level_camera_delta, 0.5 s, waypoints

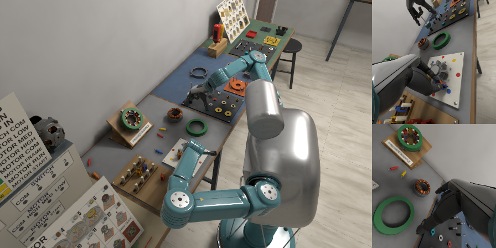R 59 938 1071, 0 100 0, -87 0 50, 72, tips 16 -12 123, 15 106 124, 6 43 74. L 19 1003 759, 0 100 0, 25 0 -97, 3, tips 15 -33 124, 16 -57 125, 6 -44 64. Base. Camera 1062, 0 71 70, 100 0 0

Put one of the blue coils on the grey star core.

R500500500t500501500i500501500m500500500 L498504500500500500497t501489497i502511496m500500500
